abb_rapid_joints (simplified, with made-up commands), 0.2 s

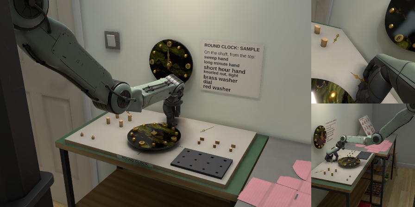R joints 23 37 49 25 -54 -42, 765 -201 865, 3 1 -100, 99 17 3, 10, tips 22 36 129, 24 77 130, 8 53 90, -14 49 79. Torso joints 742. Base. Camera -572 -467 1517, 90 22 -38, 23 -97 -2
MoveAbsJ [23.4,36.7,49.0,25.0,-54.3,-42.1], v10, fine, tool0;
g_MoveTo 10.1;
Set_thumb [22.2,35.5,128.5];
Set_index [23.6,76.9,130.4];
Set_middle [8.0,52.5,89.6];
Set_ring [-13.6,48.6,79.4];
Set_torso [741.6];
Set_base [0.0,0.0,0.0];

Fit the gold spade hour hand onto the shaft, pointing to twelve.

MoveAbsJ [23.4,36.8,48.3,25.1,-53.9,-42.3], v20, fine, tool0;
g_MoveTo 2.7;
Set_thumb [22.1,40.6,129.2];
Set_index [23.6,72.7,130.6];
Set_middle [7.9,52.8,89.2];
Set_ring [-13.7,48.5,79.0];
